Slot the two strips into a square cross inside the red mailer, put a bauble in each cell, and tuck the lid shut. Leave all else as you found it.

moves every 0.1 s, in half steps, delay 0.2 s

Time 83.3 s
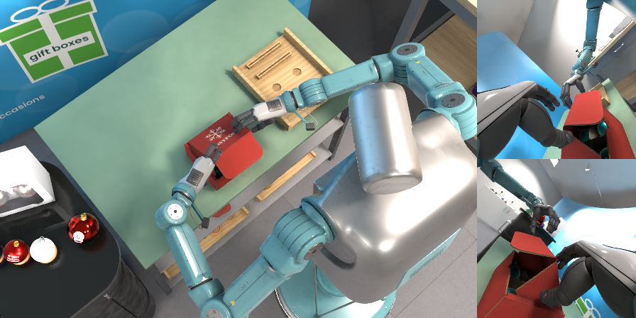C568 R508898428440578482425438477056t516511624i524583625m507583625e622862462 L490883394523577560461564434056t515489624i521418625m504418625e499871287

L592526513508502508500
L577530517508500506500
L541538516
Ri500498500 L508548514
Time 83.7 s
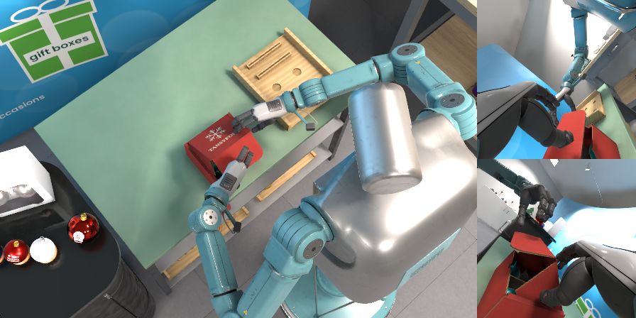C568 R508898428440578482425438477056t516511624i524582626m507583625e622862462 L509886396519574565456565438056t515489624i521418625m504418625e509875284

L488566518
L481574522
L475564529
L473548532
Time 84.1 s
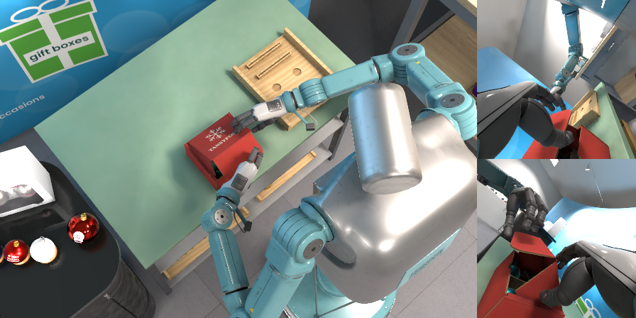C568 R508898428440578482425438477056t515511624i524582626m507583625e622862462 L512895399518573566456566439056t515489624i521418625m504418625e513879287

R500502500 L476534527
R501504498 L484524519
R505510495 L494522508
R508516490i500500499 L500528500
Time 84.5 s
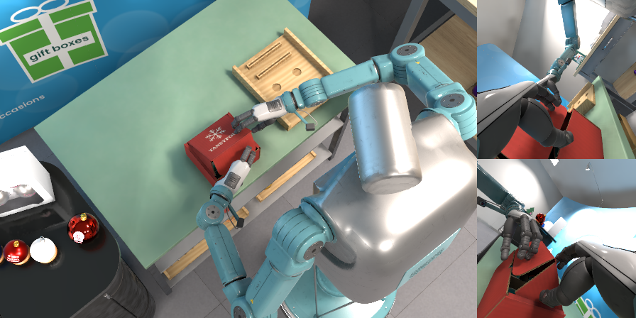C568 R508898428440578482425438477056t515511624i524582626m507583625e622862462 L507906404518573566456566439057t515489624i521418625m504417625e513884295

R510520489 L503530495
R510520489 L504528493
R506518492 L511512478
R503512495i500499501 L511490462
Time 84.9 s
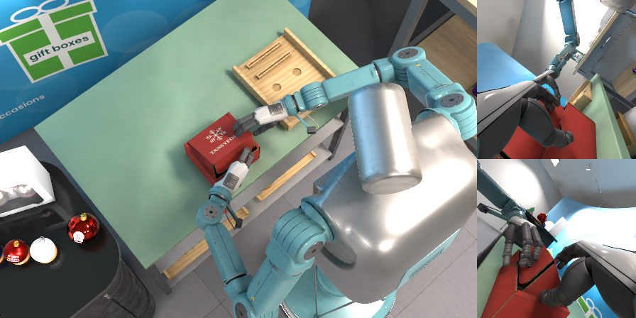C568 R510901426440578482425438477056t515511624i524582625m507583625e624866460 L506912405518573566456566439057t515489624i521418625m505417625e515885297

R503512495 L484474446m499501500
R503514495 L449466441
R503516495 L430462438
R503516495i500498500 L428462439
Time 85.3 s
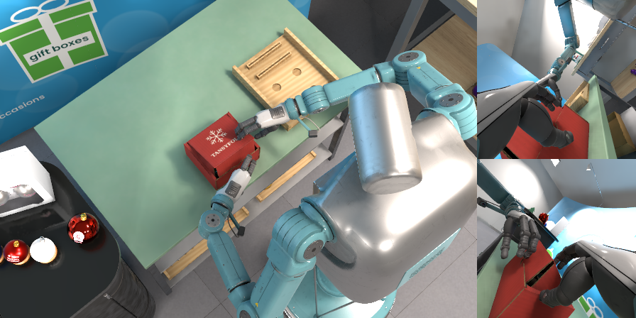C568 R511904425440578482425438477057t515511624i524583625m507583625e624867459 L505910396518573566456566439056t515489624i521418625m504418625e515881289

R503514495 L439468448m501500500e472468474
R501510498 L452474461e476474481
R501506498 L472486479e488488493
hold
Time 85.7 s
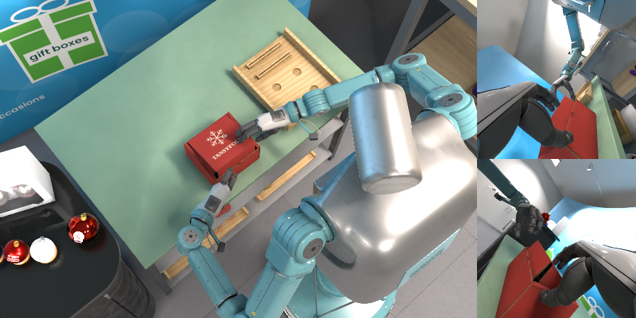C568 R511907424440578482425438477056t515511624i523583626m507583625e625868458 L493903385518573566456566439056t515489624i521418625m504418625e512876284

hold
Ri501498500
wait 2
R501512498
R503524495
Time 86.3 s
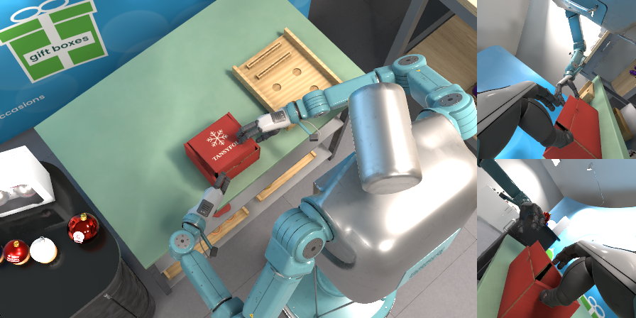C568 R511907424440578482425438477056t515511624i524582625m507583625e625869458 L489901382518573566456566439056t515489624i521418625m504418625e510874283

R505530495
R503528495
R501524498
R501522498
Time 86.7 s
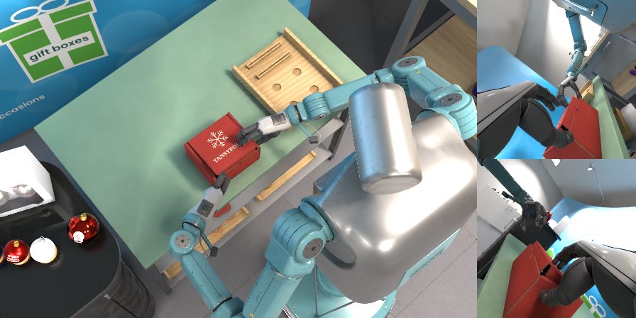C568 R512912423440578482425438477056t515511624i524582626m507583625e625870456 L489901382518573566456566439056t515489624i521418625m504418625e510874283

R502520499
R500518500i499498500m499499500
R500512500
hold
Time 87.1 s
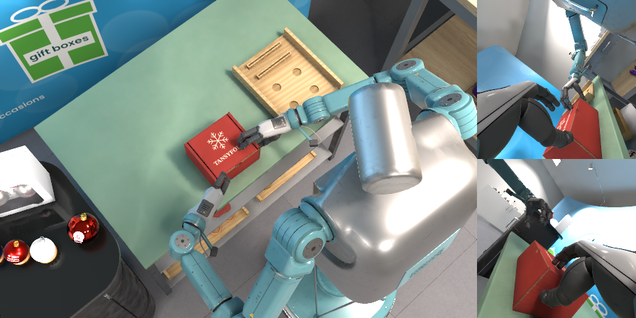C568 R512916423440578482425437477056t515511624i524582626m507584625e624871455 L489901382518573566456566439056t515489624i521418625m504418625e510874283

R500508500501500498500
Rm500497500
Ri500499499
R501496502
R503478503m500496500
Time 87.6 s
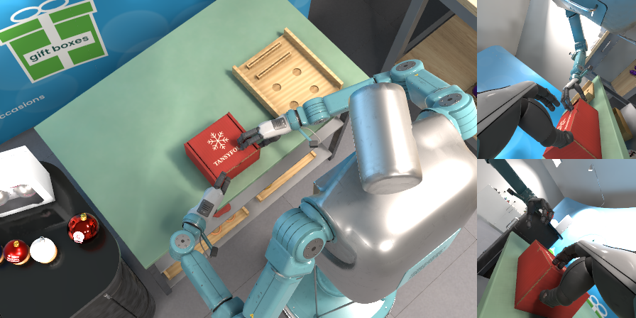C568 R512916423439578482426437477057t515511624i523582625m506584625e624871455 L489901382518573566456566439056t515489624i521418625m504418625e510874283

R514456513m500496500
R529442525i500501501m501500500
R542438534m500502500
R550438539
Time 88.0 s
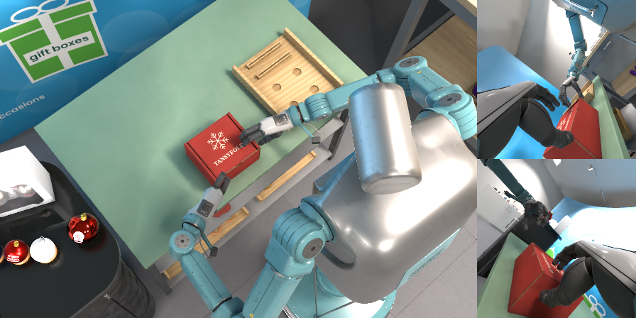C568 R515909426440578483425438477055t515511624i523581625m506580625e628868459 L489901382518573566456566439056t515489624i521418625m504418625e510874283

R547446535
R537456530
R524472519
R510488508
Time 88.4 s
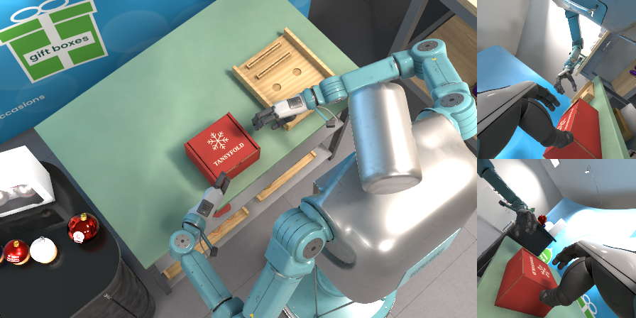C568 R525897433440578482425438477056t515511624i523582626m506582625e638858466 L489901382518573566456566439056t515489624i521418625m504418625e510874283

hold
hold
hold
R500500500
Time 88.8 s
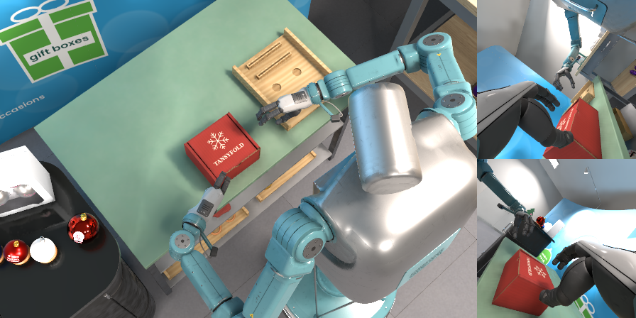C568 R526896434440578482425438477056t515511624i523582626m506582625e639856467 L489901382518573566456566439056t515489624i521418625m504418625e510874283

hold
hold
hold
hold
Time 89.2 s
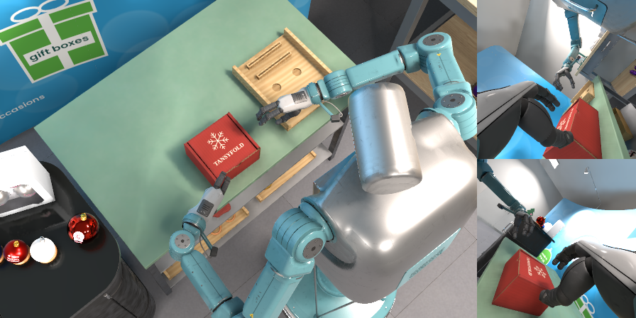C568 R526896434441578482425438477056t515511624i523582626m506582625e639856467 L489901382518573566456566439056t515489624i521418625m504418625e510874283

hold
hold
hold
hold
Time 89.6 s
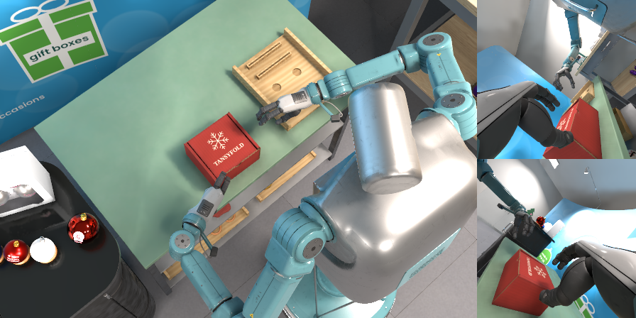C568 R526896434441578482425438477056t515511624i523582626m506582625e639855467 L489901382518573566456566439056t515489624i521418625m504418625e510874283

done
